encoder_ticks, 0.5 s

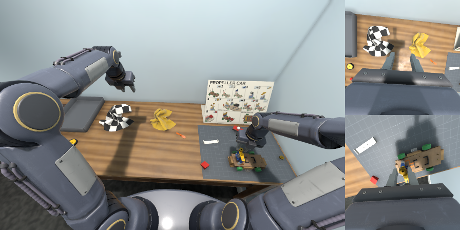R joints 24 17 7 114 -30 47 17, 377 -341 121, -1 0 -100, -25 -97 0, 27. L joints -30 22 -34 80 -8 57 -1, 569 253 331, 41 0 -91, 0 -100 0, 43. Torso joints 498. Base. Camera 51 3 728, 67 3 -75, 5 -100 0
2320,2237,2125,3347,1712,2585,2237,27,1708,2293,1665,2960,1955,2697,2042,43,498,0,0,2048

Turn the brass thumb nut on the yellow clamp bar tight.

2284,2237,2081,3346,1731,2580,2460,14,1708,2293,1665,2960,1955,2697,2042,43,498,0,0,2048
